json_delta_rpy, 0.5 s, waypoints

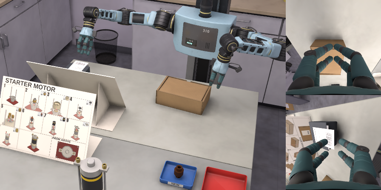R 420 -558 121, 57 8 -82, -81 -11 -57, 26, tips 18 -21 131, 19 21 131, -19 20 131, -19 -21 131. L 467 195 161, 1 -14 -99, 100 4 0, 1, tips 18 9 131, 19 -9 131, -19 -9 131, -19 9 131. Base. Camera 2009 495 1124, -76 -33 -56, -42 91 3

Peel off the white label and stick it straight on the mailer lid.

{"right": {"position": {"x": 38.4, "y": 5.5, "z": -42.4}, "rotation": {"roll": 0.0, "pitch": -0.1, "yaw": 0.0}, "thumb": {"thumb_x": 0.0, "thumb_y": 0.6, "thumb_z": -0.2}, "index": {"index_x": 0.0, "index_y": -0.5, "index_z": 0.1}, "middle": {"middle_x": 0.0, "middle_y": 0.3, "middle_z": 0.1}, "ring": {"ring_x": 0.0, "ring_y": -0.3, "ring_z": 0.1}}, "left": {"position": {"x": 0.2, "y": -0.2, "z": -0.1}, "grip": 0.02, "thumb": {"thumb_x": 0.0, "thumb_y": 0.2, "thumb_z": 0.1}, "index": {"index_x": 0.0, "index_y": -0.4, "index_z": 0.1}, "middle": {"middle_x": 0.0, "middle_y": -0.4, "middle_z": 0.1}, "ring": {"ring_x": 0.0, "ring_y": 0.4, "ring_z": 0.1}}, "base": {"forward": 0.1, "left": 0.1, "turn_left": 0.0}}
